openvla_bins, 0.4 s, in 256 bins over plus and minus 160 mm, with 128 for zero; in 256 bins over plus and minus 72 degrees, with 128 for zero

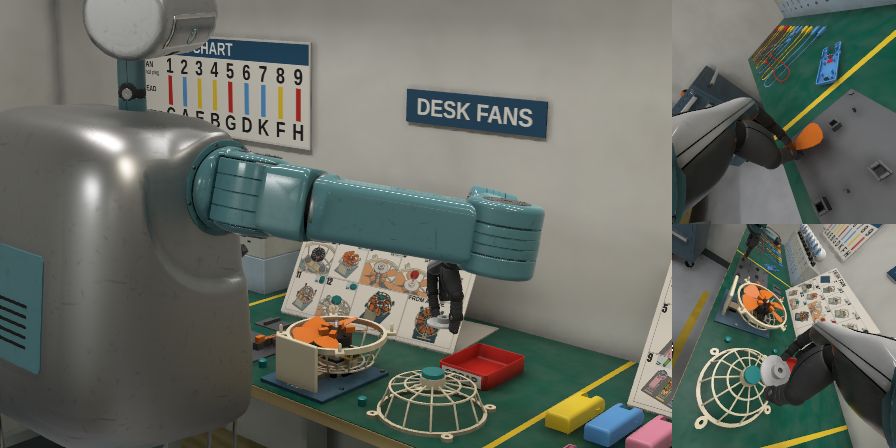R 172 150 1573, -1 97 23, -32 -22 92, 32, tips 15 14 124, 16 75 126, 6 45 63. L -306 187 1926, -1 97 23, 75 16 -64, 0, tips 15 -37 124, 16 -58 125, 7 -44 67. Base. Camera 1478, 1 -97 -23

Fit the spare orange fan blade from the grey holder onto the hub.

128 128 128 128 128 128 44 128 128 128 128 128 128 128 128 128 128 119 126 128 128 128 0 128 128 128 128 128 128 128 128 126 128 128 128
